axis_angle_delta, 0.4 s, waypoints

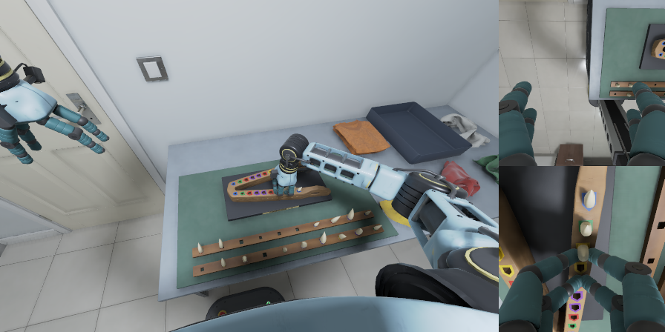R 457 -206 97, -1 5 -100, -100 3 2, 5, tips 18 -9 129, 19 12 130, -19 4 130, -19 -5 130. L 466 303 430, 0 0 -100, 0 -100 0, 112, tips 19 66 131, 19 -66 131, -19 -66 131, -19 66 131. Base. Head -12 52. Camera 122 -13 711, 60 -13 -79, -21 -98 0

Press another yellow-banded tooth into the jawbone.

right position: -0.1 0.0 0.3; rotation: 0.91 0.40 0.03 1.0; gripper: 0.0; thumb: 0.0 2.1 -1.1; index: 0.0 -3.2 -1.9; middle: 0.0 -2.8 -2.1; ring: 0.0 2.9 -2.0
left position: 0.3 -0.2 0.0; rotation: 0.89 0.40 -0.23 0.2
base: 0.0 0.0 0.1
